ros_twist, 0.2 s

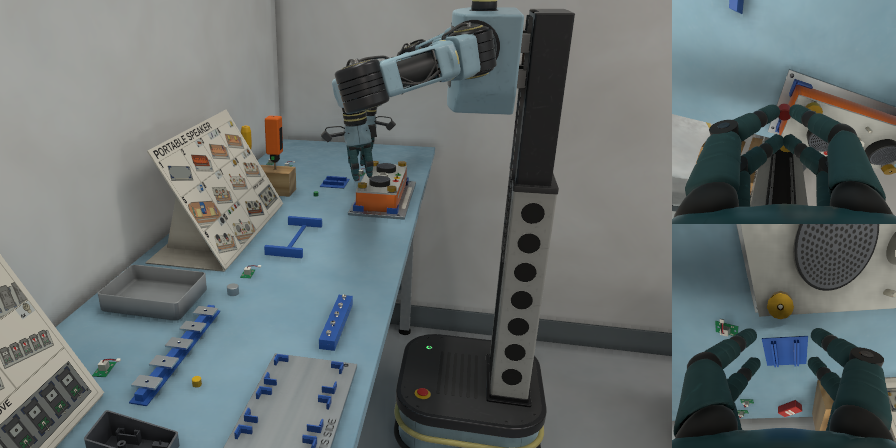R 382 -131 92, 14 -1 -99, 5 100 0, 56, tips 19 -36 131, 19 36 131, -19 36 132, -19 -36 132. L 329 118 120, -13 -3 -99, 31 -95 -1, 9, tips 19 13 131, 19 -12 130, -19 -7 129, -19 6 129. Base. Camera 64 1582 597, 21 -90 -39, -98 -22 -1

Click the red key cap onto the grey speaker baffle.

right_twist: {linear: {x: 0.000, y: 0.000, z: 0.000}, angular: {x: 0.00, y: 0.00, z: 0.00}}
right_gripper: {position: 0.056}
right_thumb: {thumb_x: 0.000, thumb_y: 0.000, thumb_z: 0.000}
right_index: {index_x: 0.000, index_y: 0.000, index_z: 0.000}
right_middle: {middle_x: 0.000, middle_y: 0.000, middle_z: 0.000}
right_ring: {ring_x: 0.000, ring_y: 0.000, ring_z: 0.000}
left_twist: {linear: {x: -0.139, y: -0.181, z: 0.002}, angular: {x: 0.00, y: -0.01, z: 0.21}}
left_gripper: {position: 0.000}
left_thumb: {thumb_x: 0.000, thumb_y: 0.000, thumb_z: 0.000}
left_index: {index_x: 0.000, index_y: 0.000, index_z: 0.000}
left_middle: {middle_x: 0.000, middle_y: 0.000, middle_z: 0.000}
left_ring: {ring_x: 0.000, ring_y: 0.000, ring_z: 0.000}
cmd_vel: {linear: {x: 0.000, y: 0.000}, angular: {z: 0.00}}
